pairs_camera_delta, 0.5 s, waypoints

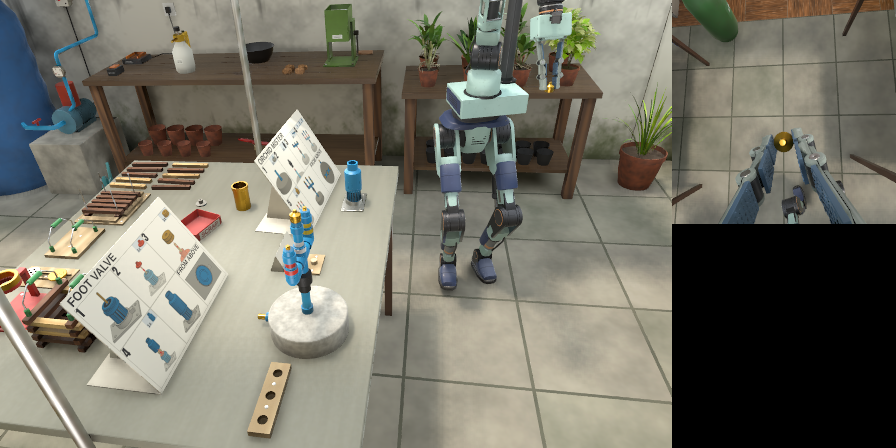R 625 -416 1425, 9 96 25, -99 10 -2, 24. Base. Camera 915, -6 -83 -56

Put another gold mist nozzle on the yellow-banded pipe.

position x=+0 y=+1 z=+0 rotation rx=+0.0 ry=+0.0 rz=+0.1 grip=-4 | base forward=+85 left=+35 turn_left=-7.5
